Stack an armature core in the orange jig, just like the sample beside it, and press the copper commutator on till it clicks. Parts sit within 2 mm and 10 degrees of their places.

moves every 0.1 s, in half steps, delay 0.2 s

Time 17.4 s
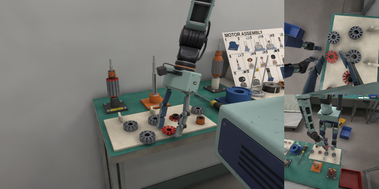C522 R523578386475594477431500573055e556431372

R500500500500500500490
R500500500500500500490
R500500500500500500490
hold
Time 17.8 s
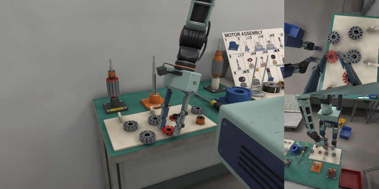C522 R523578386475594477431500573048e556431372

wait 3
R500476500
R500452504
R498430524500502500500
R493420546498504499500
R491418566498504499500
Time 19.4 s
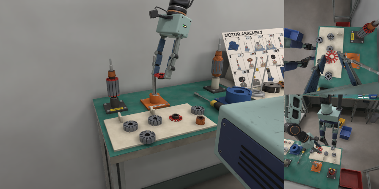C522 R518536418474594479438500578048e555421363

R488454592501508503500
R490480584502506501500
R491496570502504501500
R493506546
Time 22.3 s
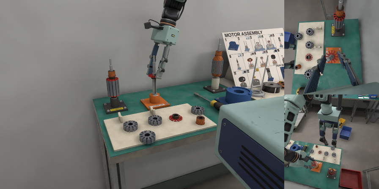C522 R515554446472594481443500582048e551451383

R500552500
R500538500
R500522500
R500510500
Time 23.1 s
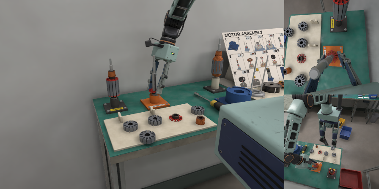C522 R515568446472594481443500582048e551458385

hold
hold
hold
hold
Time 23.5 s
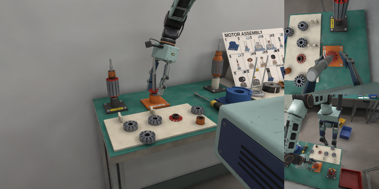C522 R515568446472594481443500582062e551458385

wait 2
R518488512
R537478520
R557472508
R565472486
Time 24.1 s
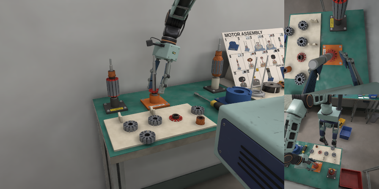C522 R518566448472594481443500582062e553458386

R550482446500504500500
R525496413498506499500
R484506400498514499500
R454510406498522499500
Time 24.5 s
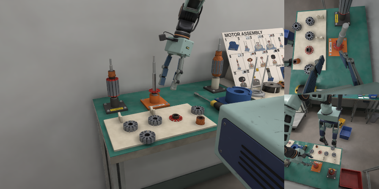C522 R529562438471594482445499584062e558444381

R434512416498526499500
R426514423498528499500
R422514425498530499500
R421514424500530500500
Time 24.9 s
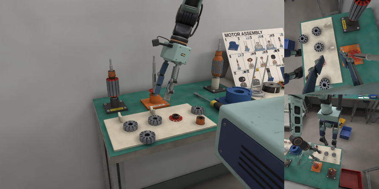C522 R516565419468594487462500593062e553432372

R422514423500530500500
R428514428500528500500
R436512438499524502500
R450510450497520501500
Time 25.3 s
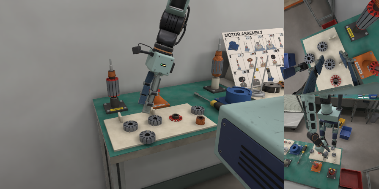C522 R499568403467594495484499599062e545427365

R465506467500514500500
R480502482500508500500
R491500491
hold
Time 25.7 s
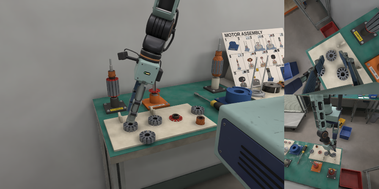C522 R491569395466594499496500600062e541426362

hold
hold
hold
R500514500
R502530501
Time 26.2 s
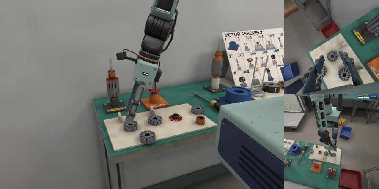C522 R491569394466594499496500600062e541426362

R502536501
R502532501
R500524500
R500514500
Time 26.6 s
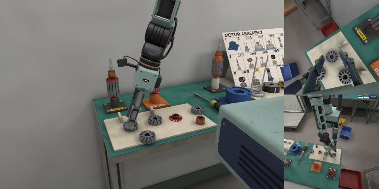C522 R491576395466594498496500600062e541431367

R500508500
hold
hold
hold
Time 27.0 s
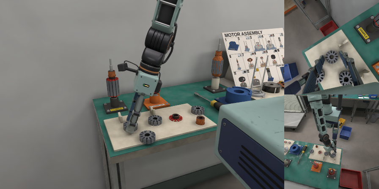C522 R491578394466594498496500600062e541433368

R500498500500500500460
R500500500500500500460
R500500500500500500460
R500500500500500500460
R500500500500500500490
R500500500500500500490
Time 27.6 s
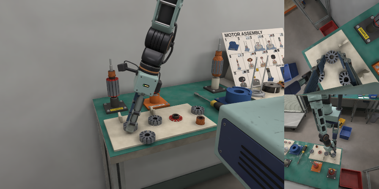C522 R491578394466594498496500600049e541433368

R500500500500500500490
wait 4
R500478500
R501454503500494500500
R505438512500476500500
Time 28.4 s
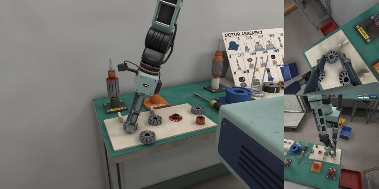C522 R491578394466594498496500600049e541431367

R507438520500454500500
R511446529500442500500
R513456530500436500500
R516462529500434500500
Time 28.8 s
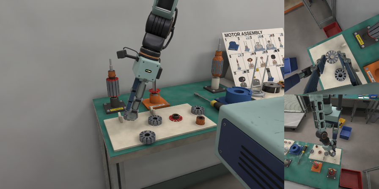C522 R492565398467594491472500596049e541426363

R514464528500436500500
R513462530500436500500
R513462530501436498500
R513462530501436498500
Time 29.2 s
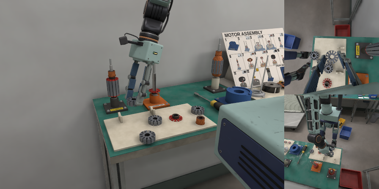C522 R496556404475594476430500572049e542429366

R513462530500436500500
R513462530500436500500
R513462530500436500500
R513462530500436500500
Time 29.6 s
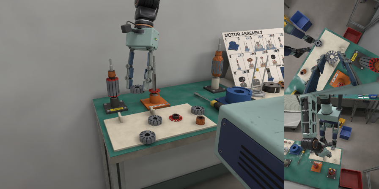C522 R499548411490594468405500530049e541434370

R513462530500436500500
R513462530500436500500
R513462530501436498500
R513462530501436498500
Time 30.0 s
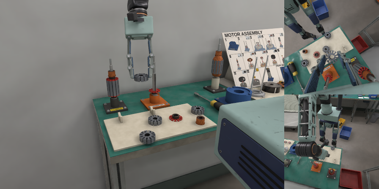C522 R502539418506594466402500481049e538439372

R512462532500434500500
R515462531500436500500
R514464533500436500500
R513468535500436500500
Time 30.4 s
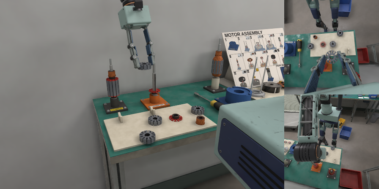C522 R505531425521594473422500437049e536442372

R515474535501436498500
R517480539501436498500
R516484541500434500500
R516492541500436500500
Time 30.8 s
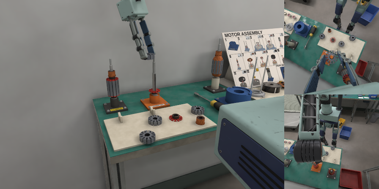C522 R508525432532594486461500408049e535441371

R517498544502438501500
R516502538502448501500
R513502530500460500500
R507500520501472498500
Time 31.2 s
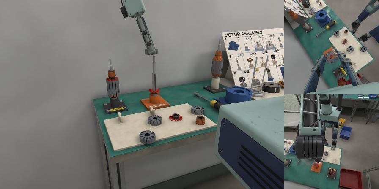C522 R511524442534594502507500400049e538437370

R503500511503484499500
R502500505502494501500
hold
R500500500
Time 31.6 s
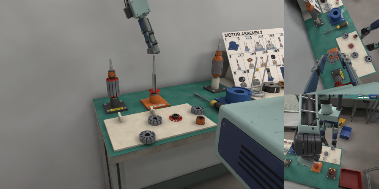C522 R513524445533594509525500403049e539436370

hold
hold
R502514501
R504530502
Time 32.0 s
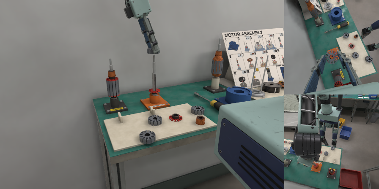C522 R513524445533594509525500403049e539436370

R502552501
R500566500
R500570500
R501564498
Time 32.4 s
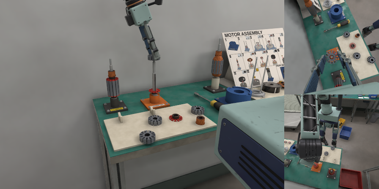C522 R513534446533594508524500403049e538440372

R500544500
R500528500
R500520500
R500516500
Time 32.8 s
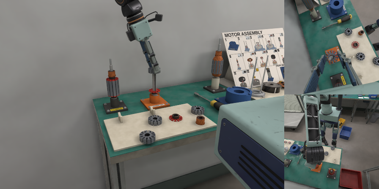C522 R513545446533594509525500403049e537444374

hold
hold
hold
hold
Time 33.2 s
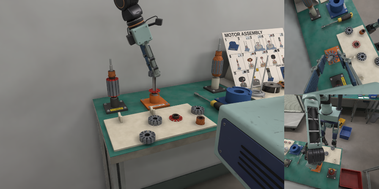C522 R513547446533594509525500403049e537445375

R500518500
R500536500
R499550502
R500554500
R500550500
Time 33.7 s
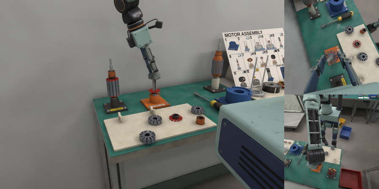C522 R513553446533594508525500403049e536449376

R500542500
R500528500e501518510
R500516500
hold
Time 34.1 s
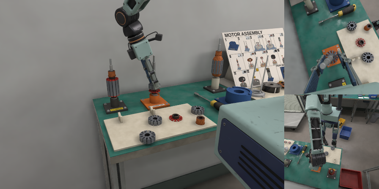C522 R513563446533594508525500403049e535454378

R500504500
hold
hold
R500504500500500500514
hold
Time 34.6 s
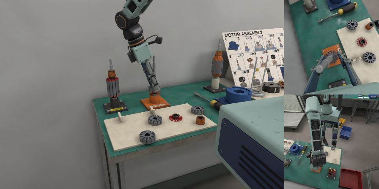C522 R513564446533594509525500403049e535454378

hold
hold
hold
hold
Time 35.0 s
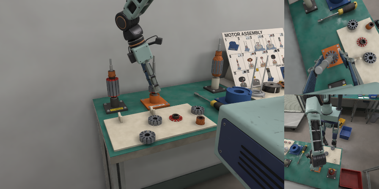C522 R513564446533594509525500403063e535454378

R518486505
R538472510
R560458510
R573456504498502504500
R580478480496504511500
